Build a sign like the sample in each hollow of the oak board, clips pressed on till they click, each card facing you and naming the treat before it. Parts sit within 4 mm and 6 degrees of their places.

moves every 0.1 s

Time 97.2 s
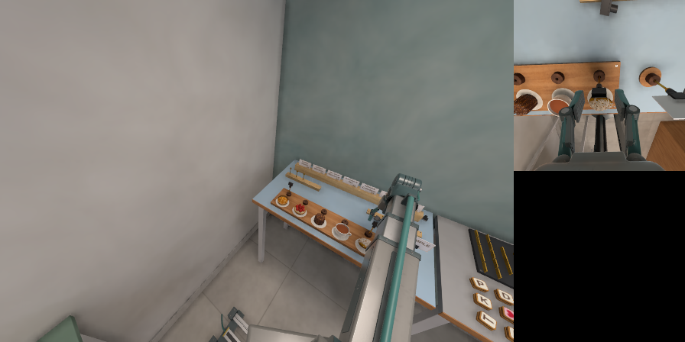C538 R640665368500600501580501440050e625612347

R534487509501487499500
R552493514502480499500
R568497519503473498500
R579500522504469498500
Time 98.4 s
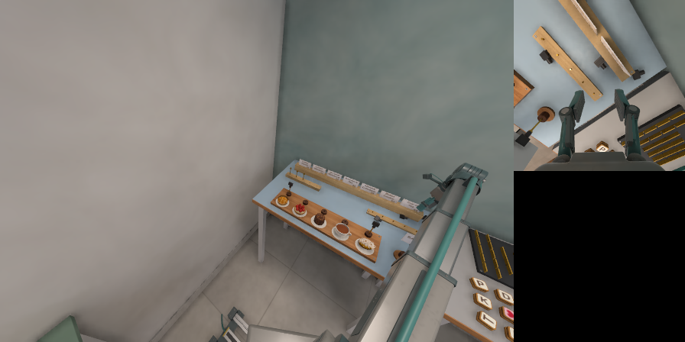C538 R709663387495599512595501530050e689609364

R579519521504468501500
R570534519503472501500
R554550514503479500500
R537560510502485500500
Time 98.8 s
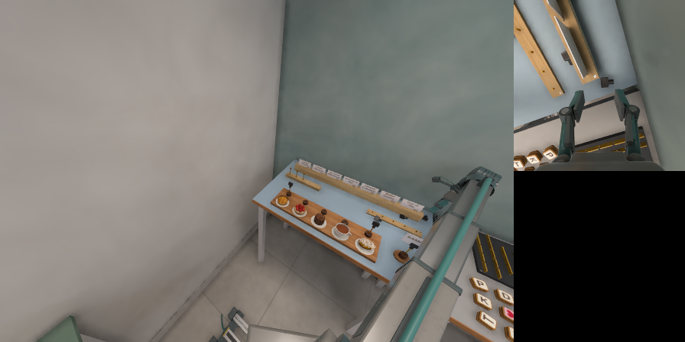C538 R730674393490599514582501557050e714617370

R520556505
R509545503
R503528501
hold
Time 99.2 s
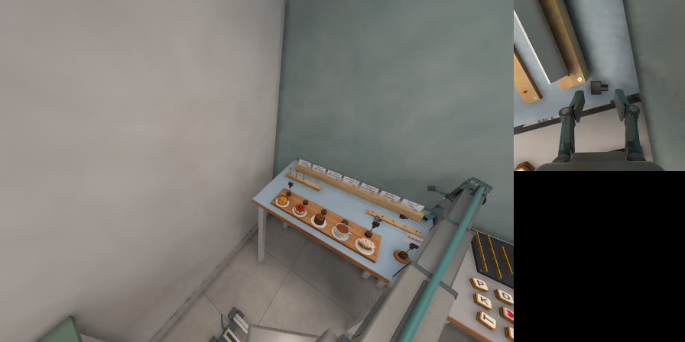C538 R734688394489598514579500561050e720630372

hold
hold
hold
R500506500
R501513499
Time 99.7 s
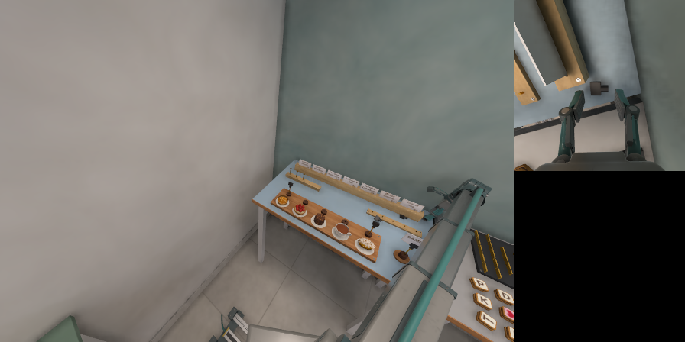C538 R734689394489599514580500561050e720632372

R501518499
R501519499
R500514500
R500508500500500500476
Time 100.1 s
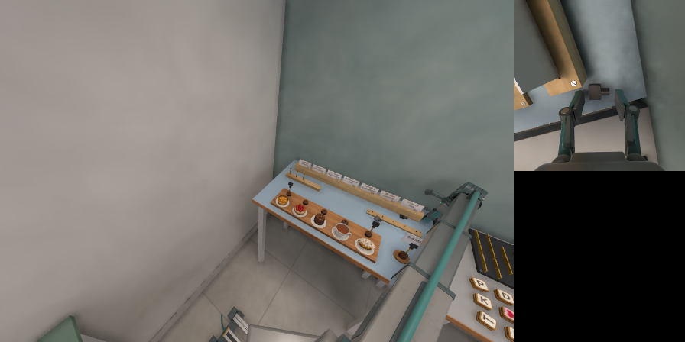C538 R734694394489599514580500561050e720637371

hold
hold
hold
hold
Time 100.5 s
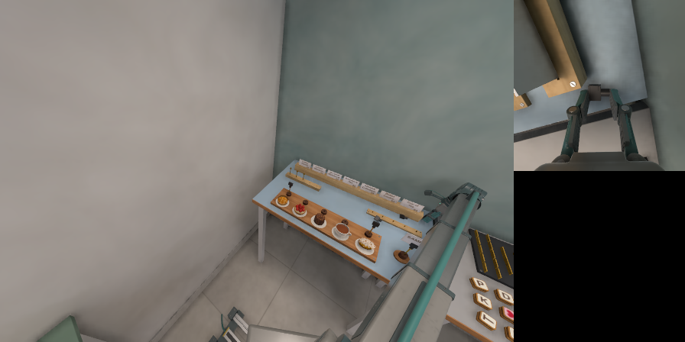C538 R734695394489599514580500561033e720637372

hold
R500499500
R500490500
R500477500
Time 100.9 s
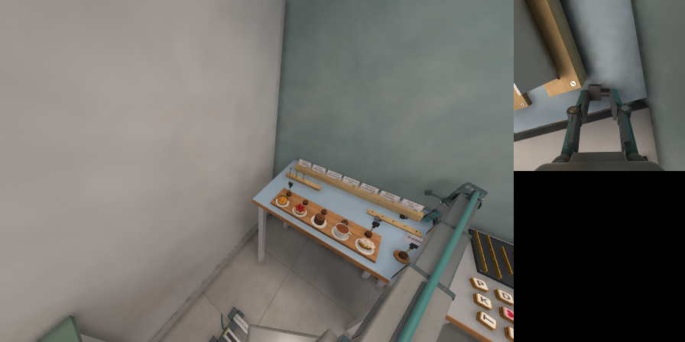C538 R734693394489599514580500561033e720637371

R500457500
R498440500500501500500
R491430500500504500500
R480429500500509500500
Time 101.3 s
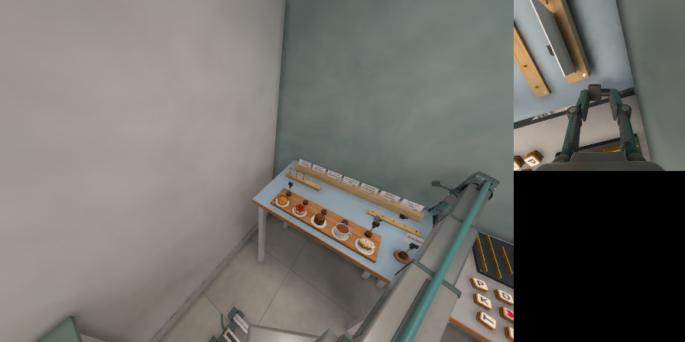C538 R733676394490599514581500559033e720623371

R463443501500518500500
R447461502500526500500
R432486502500533501500
R422504502500538500500
